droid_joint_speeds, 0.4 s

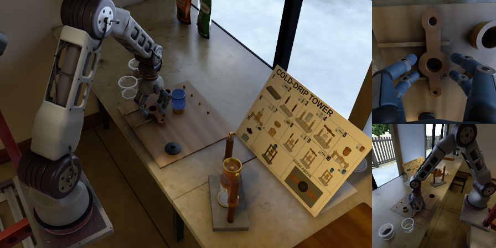R joints -31 34 110 1 36 31, 756 275 37, 0 1 -100, 100 -1 0, 59, tips 18 -38 147, 18 38 147, -18 38 147, -18 -38 146. Torso joints 315. Base. Camera 279 -761 1089, 36 60 -71, 85 -52 0

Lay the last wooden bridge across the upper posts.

[-0.01, 0.03, 0.00, -0.02, -0.02, 0.02, 0.65, 0.000, 0.014, 0.000, 0.000, -0.017, 0.001, 0.000, -0.016, 0.000, 0.000, 0.016, 0.000, 0.000, 0.000, 0.000, 0.000]
